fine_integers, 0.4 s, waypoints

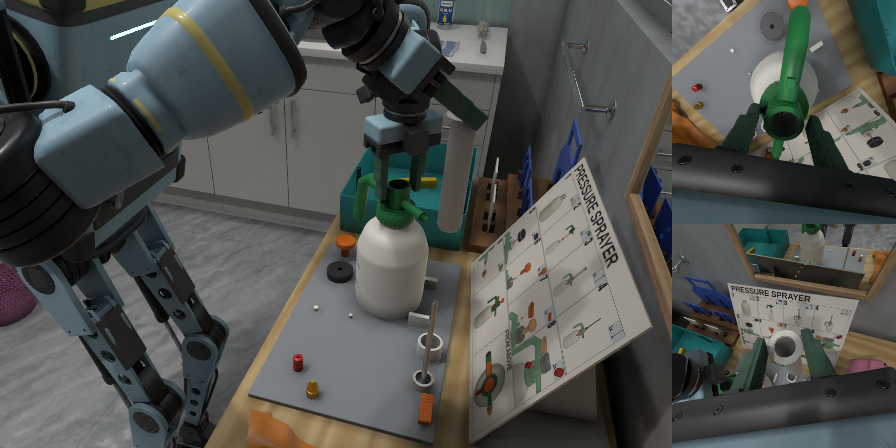R 621 -142 446, 68 39 -62, 50 -87 1, 40. L 532 20 246, 0 0 -100, 72 69 0, 54. Base. Camera 639 -708 651, -23 80 -55, 96 29 1
62126,-14216,44560,-25559,-6850,-12387,3976,53209,1996,24587,-12365,-28839,3,5409,0,0,0

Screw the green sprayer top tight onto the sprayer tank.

62107,-14257,44406,-25514,-6769,-12365,2664,53209,1996,25987,-3162,-31219,21,5409,-23,52,-2
